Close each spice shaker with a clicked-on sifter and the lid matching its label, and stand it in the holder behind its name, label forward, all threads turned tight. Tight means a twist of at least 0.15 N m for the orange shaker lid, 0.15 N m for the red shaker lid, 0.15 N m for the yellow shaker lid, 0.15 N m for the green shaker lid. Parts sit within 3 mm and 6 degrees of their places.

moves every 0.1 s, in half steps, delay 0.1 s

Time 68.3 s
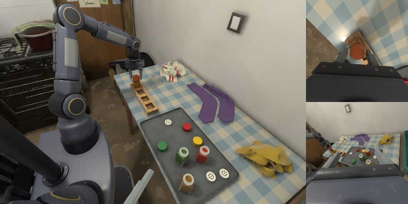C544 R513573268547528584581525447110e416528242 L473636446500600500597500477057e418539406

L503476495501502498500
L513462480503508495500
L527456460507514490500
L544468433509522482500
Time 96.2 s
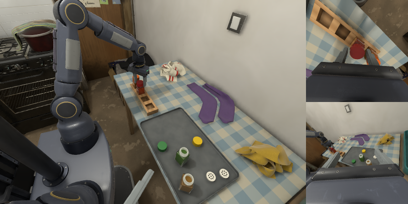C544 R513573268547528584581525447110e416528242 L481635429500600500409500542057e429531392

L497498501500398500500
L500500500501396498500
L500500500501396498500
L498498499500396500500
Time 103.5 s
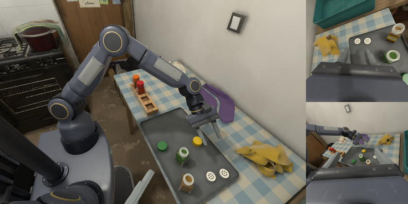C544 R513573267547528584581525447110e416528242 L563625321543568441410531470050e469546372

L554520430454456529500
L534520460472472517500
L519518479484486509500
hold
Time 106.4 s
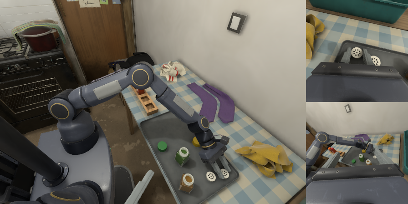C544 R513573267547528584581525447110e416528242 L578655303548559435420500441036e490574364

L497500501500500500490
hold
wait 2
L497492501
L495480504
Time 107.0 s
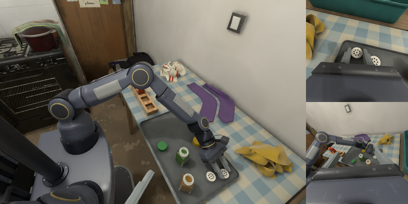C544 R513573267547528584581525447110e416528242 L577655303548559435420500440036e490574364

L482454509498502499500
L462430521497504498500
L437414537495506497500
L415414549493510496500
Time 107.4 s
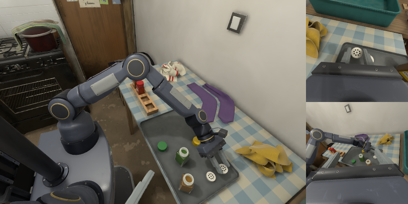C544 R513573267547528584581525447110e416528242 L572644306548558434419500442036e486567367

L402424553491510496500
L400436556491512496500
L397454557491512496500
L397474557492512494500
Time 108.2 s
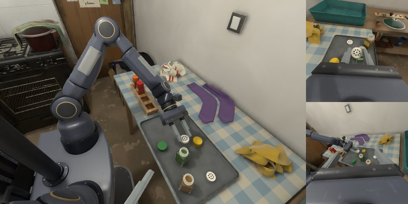C544 R513573268547528584581525447110e416528242 L533627329542546422412500453036e456548398

L465498517497504498500
L482498509
L493498503500502500500
hold
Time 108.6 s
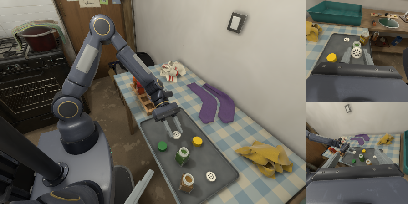C544 R513573268547528584581525447110e416528242 L527627332541544420411500455035e451547402

hold
hold
hold
L508502481493500496500
L517504463486500493500
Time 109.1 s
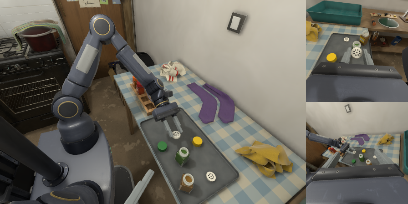C544 R513573268547528584581525447110e416528242 L527627332541543420411500455035e451547402

L522506457486500493500
L518506459492500494500
L514508464495500497500
L512508472
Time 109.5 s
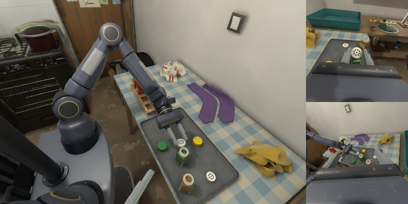C544 R513573268547528584581525447110e416528242 L531628323542535416410500455035e457555405

L509508479
L504508486
L502506489
L500502493
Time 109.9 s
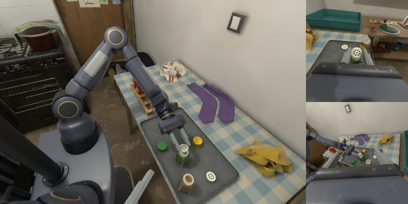C544 R513573267547528584581525447110e416528242 L533631319542534416411500455035e462559405

L502500494
L502500494502500501500
L500504493514500507500
L499504494527500513500
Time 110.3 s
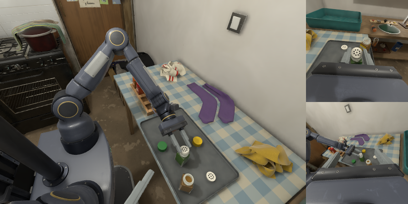C544 R513573268547528584581525447110e416528242 L534631318542536416411500455035e463560404

L501504496532500517500
L501506498529498514500
L499508502521498509500
L498508503511500505500
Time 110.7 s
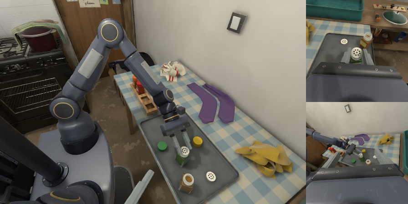C544 R513573267547528584581525447110e416528242 L534633317537556426411500455036e462547390

L498512503
L496516502
L496518502
L498516503
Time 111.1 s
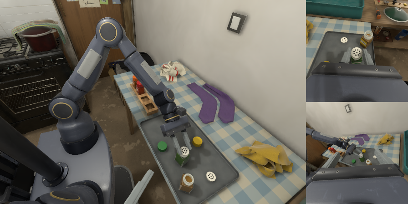C544 R512573267547528584581525447110e416527242 L534633317536558427411500455036e463546387

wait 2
L498508503502500501516
L498502503502500501521
L498500503
hold
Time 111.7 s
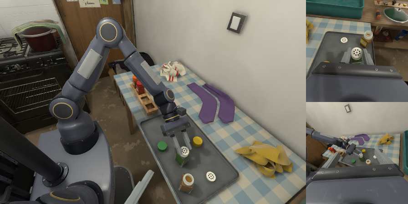C544 R513573267547528584581525447110e416528242 L534633317536558427410500455036e462546387

L496498499503500499500
hold
hold
L499498502
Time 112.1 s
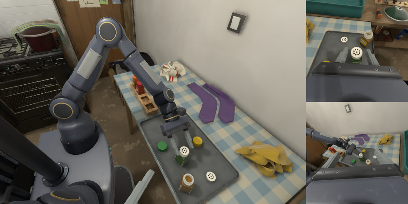C544 R513573267547528584581525447110e416528242 L534633317536559428411500455057e462545387

L499486502
L494476501506502499500
L482480509526512498500
L465492520545524497500
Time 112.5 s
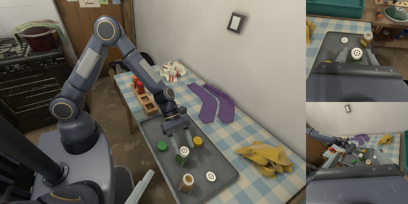C544 R513573268547528584581525447110e416528242 L534631318536560429410501456057e460543385

L453500531564536497500
L445508540575544499500
L441508545579552504500
L443506546576554512500
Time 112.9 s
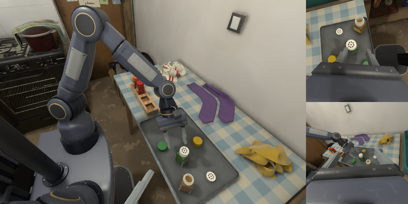C544 R513573267547528584581525447110e416528242 L525631323523585453403516483057e452532368

L450504543565550514500
L458502537552544516500
L472500524534528513500
L484500513519514508500
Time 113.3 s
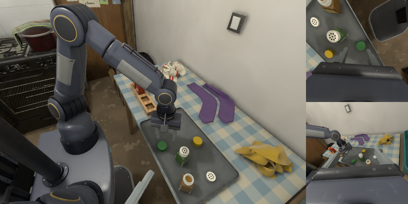C544 R513573267547528584581525447110e416528242 L515632332504600492403506525057e449529354

L491500506507506504500
hold
hold
hold
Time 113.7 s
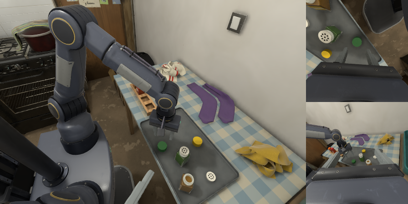C544 R513573267547528584581525447110e416528242 L513632334500600500405500531057e450530351

hold
L497514501
L497532501
L497562501
L498586499
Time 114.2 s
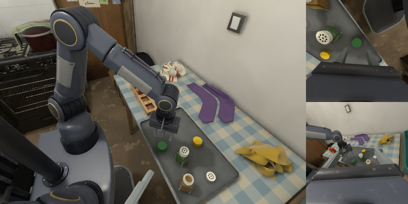C544 R513573267547528584581525447110e416528242 L513635334500600500405500531057e451531351

L497588501
L497574501501500498500
L499544502
L497524501500500500460
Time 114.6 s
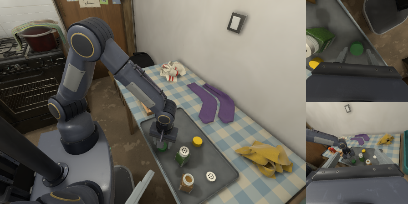C544 R513573267547528584581525447110e416528242 L513652334500600500405500531057e461537347

L499510502500500500460
L499504502500500500460
hold
hold
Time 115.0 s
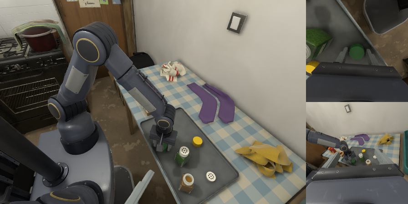C544 R513573267547528584581525447110e416528242 L513656334500600500405500531057e463538346

L497498501500500500460
L497500501500500500490
L497500501498500499490
L497500501498500499490
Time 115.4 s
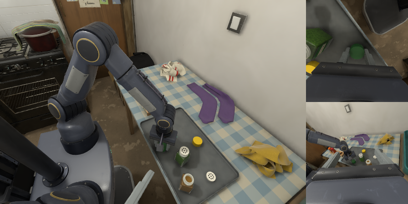C544 R513573267547528584581525447110e416528242 L513656334500600500405500531043e463538346

L497498501500500500500
hold
hold
L499488502
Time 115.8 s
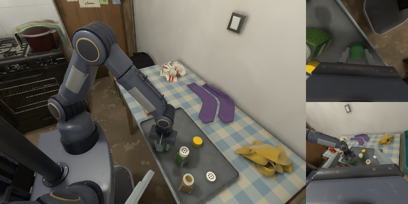C544 R513573267547528584581525447110e416528242 L512656334500600500405500531043e463538346

L500470500
L504440498498494499500
L513414494492482497500
L539402485482454495500
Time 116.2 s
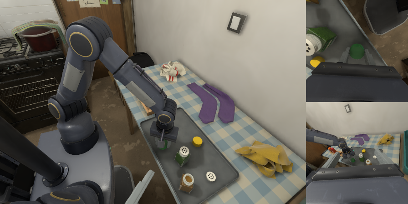C544 R513573267547528584581525447110e416528242 L513647333500600499404501528043e459536348

L562404476472430496500
L568422473467424499500
L559444477470434502500
L542466484477454502500
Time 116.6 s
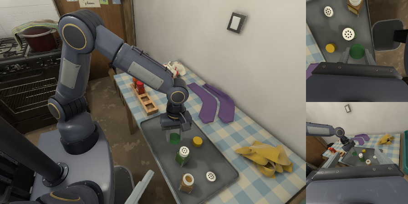C544 R513573267547528584581525447110e416528242 L526629328507598481402503481043e455532351

L522484493487476501500
L506496499496490499500
hold
hold
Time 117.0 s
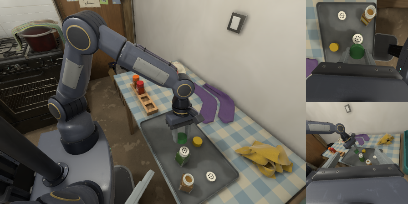C544 R513573267547528584581525447110e416528242 L530626327510596474407500464043e456533352

hold
hold
L503510485
L510520471
L511522466
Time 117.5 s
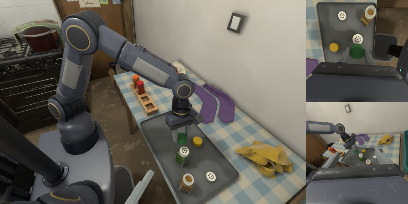C544 R513573267547528584581525447110e416528242 L531627326510596475407500464043e456533351

L509518472
L505512482
L503508488
L501502491
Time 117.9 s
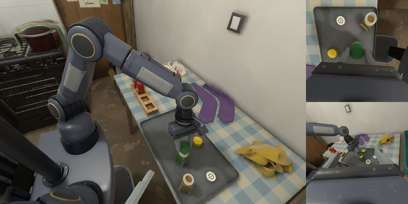C544 R513573267547528584581525447110e416528242 L533631320510596475407500464043e460536347

L500500493502500501500
L501502496513500506500
L499504497527500511500
L499504497533500512500
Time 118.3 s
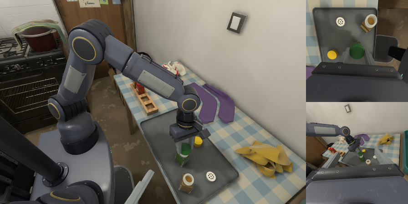C544 R513573267547528584581525447110e416528242 L534632318508597478407500464043e461537344

L498504499529500510500
L496506502520500506500
L495508504511500502500
L497512505
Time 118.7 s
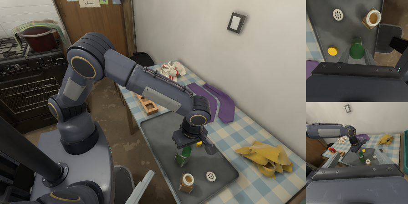C544 R513573267547528584581525447110e416528242 L534633318501600498407500464043e464542333

L498514503
L496514502
L497512501500506500500
L497510501500526500500
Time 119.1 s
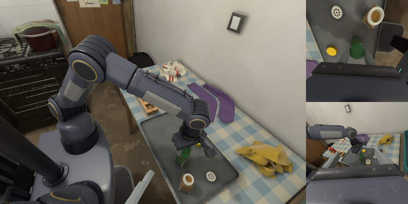C544 R513573267547528584581525447110e416528242 L534636318500600500407500464043e464543333

L497510501500552500500
L497510501500580500500
L497510501500598500500
L497510501500606500500
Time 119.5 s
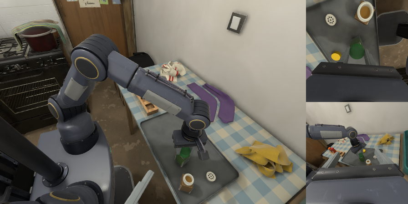C544 R513573267547528584581525447110e417527242 L534636318500600501400500499043e466543336

L497510501499610502500
L497510501499608502500
L497510501500610500500
L497510501500610500500
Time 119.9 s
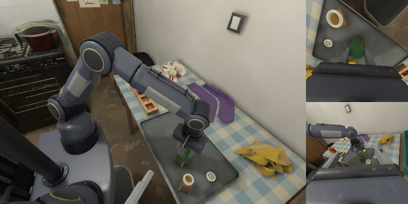C544 R513573267547528584581525447110e417528242 L534636318500600500427500568043e468543343

L497510501499608502500
L497510501499610502500
L496510499500608500500
L496510499500608500500
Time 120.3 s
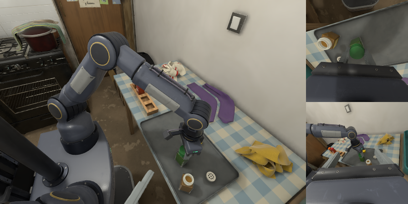C544 R513573267547528584581525447110e416528242 L534636318500600500497500600043e470544349

L496510502499608502500
L496512502499608502500
L494510501500610500500
L494510501500608500500
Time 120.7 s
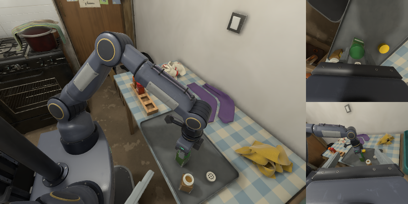C544 R513573267547528584581525447110e416528242 L534636318500600500569500573043e472546356

L496512502502608501500
L496512502502608501500
L496512502502610501500
L496512502502608501500
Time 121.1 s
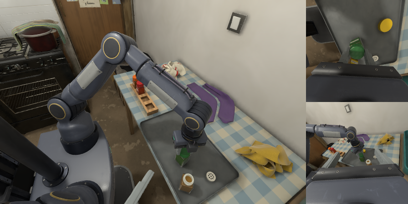C544 R513573267547528584581525447110e416528242 L534636318501600500600499502043e475549361

L496512502500608500500
L496512502500608500500
L496512502502606501500
L496510502502590501500
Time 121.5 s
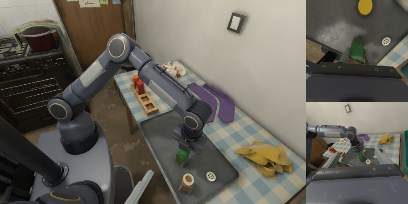C544 R513573267547528584581525447110e416528242 L534636318500600500572499431043e477553366

L496510502500570500500e511522519
L496510502500542500500
hold
hold
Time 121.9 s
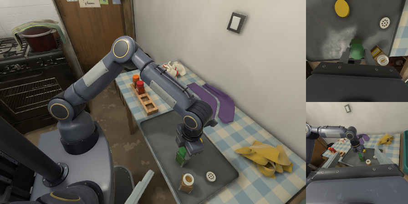C544 R513573267547528584581525447110e416528242 L534636318500600500529500404043e479556370

hold
L496498502
L493484507500498500500
L484460528503488499500
L472440553504474498500
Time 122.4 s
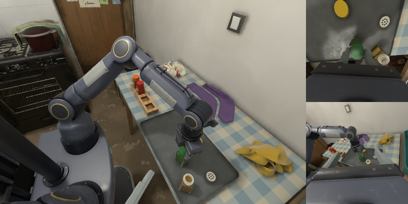C544 R513573267547528584581525447110e416528242 L533636318500600500528500404043e478555370

L458448585505458496500
L446468606505446496500
L441484617505440496500
L441494617505440496500
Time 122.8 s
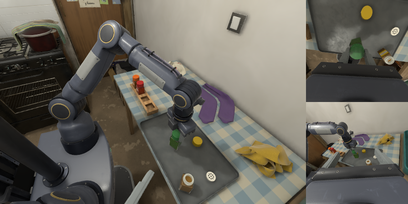C544 R513573267547528584581525447110e416528242 L525626335502600503554502416043e465545379

L441498617505440496500
L441498617506440494500
L442498615504440493500
L442498615504440493500
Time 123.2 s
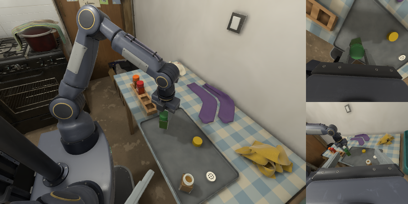C544 R513573268547528584581525447110e416528242 L513626360503600508585501447043e447536388

L443498611504442493500
L445496608506444492500
L451496595506452492500
L462498571503464495500
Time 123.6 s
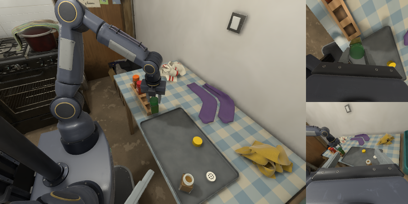C544 R513573268547528584581525447110e416528242 L501626384505599512599497489043e431531390

L476498544502478497500
L488498521501488498500
L494498508
hold
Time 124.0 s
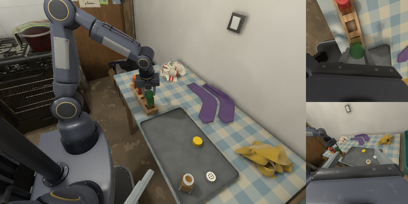C544 R513573268547528584581525447110e416528242 L496626394505599515600494507043e424530390

hold
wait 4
L499498497
hold
hold
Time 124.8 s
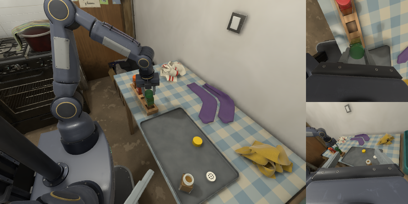C544 R513573268547528584581525447110e416528242 L496626395505599515600494508043e425530390

hold
L500510500
L500518500501498498500
L498518499
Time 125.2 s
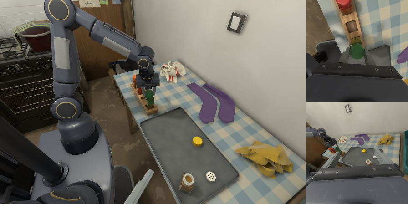C544 R513573268547528584581525447110e416528242 L496626394505599515600494508043e425530390

L498512496
hold
L498502496
L496500495
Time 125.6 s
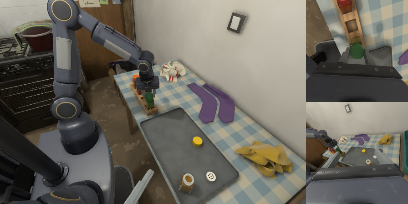C544 R513573268547528584581525447110e416528242 L496630394505599515599493509043e427531391

L496500495497500501500
L499500502491500503500
L502502508485500504500
L504504512482500505500
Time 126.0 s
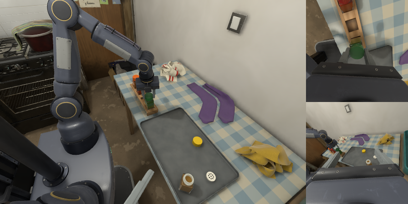C544 R513573268547528584581525447110e416528242 L496630394504599513599494509043e427531391

L504506512482500505500
L503508509488500504500
L503510507493500503500
hold
